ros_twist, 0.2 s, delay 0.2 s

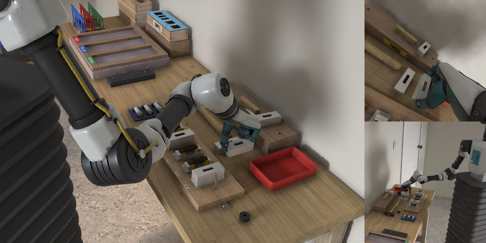R 425 -449 855, 0 0 -100, 77 -64 0, 48, tips 15 4 125, 16 90 126, 6 45 63, -10 43 56, -22 42 51. Base. Camera -444 -652 1504, 77 32 -55, 40 -92 1

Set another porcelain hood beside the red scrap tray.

twist: {linear: {x: 0.001, y: -0.002, z: -0.038}, angular: {x: 0.00, y: 0.00, z: 0.00}}
gripper: {position: 0.033}
thumb: {thumb_x: 0.000, thumb_y: 0.000, thumb_z: 0.000}
index: {index_x: 0.000, index_y: 0.000, index_z: 0.000}
middle: {middle_x: 0.000, middle_y: 0.000, middle_z: 0.000}
ring: {ring_x: 0.000, ring_y: 0.000, ring_z: 0.000}
little: {little_x: 0.000, little_y: 0.000, little_z: 0.000}
cmd_vel: {linear: {x: 0.000, y: 0.000}, angular: {z: 0.00}}
